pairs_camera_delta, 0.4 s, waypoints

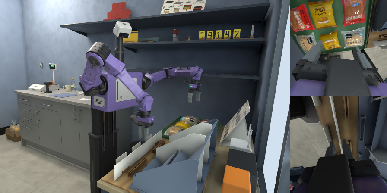R -9 227 1004, -4 98 17, 88 11 -46, 24. L 366 27 1343, -4 98 18, -74 9 -66, 94. Base. Camera 1359, 3 -98 -17

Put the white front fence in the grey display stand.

R: position x=-1 y=+39 z=+7 rotation rx=+0.0 ry=+0.0 rz=+0.0 | L: position x=+0 y=+0 z=+0 rotation rx=+0.1 ry=-0.1 rz=+0.0 | base forward=+0 left=+0 turn_left=+0.0
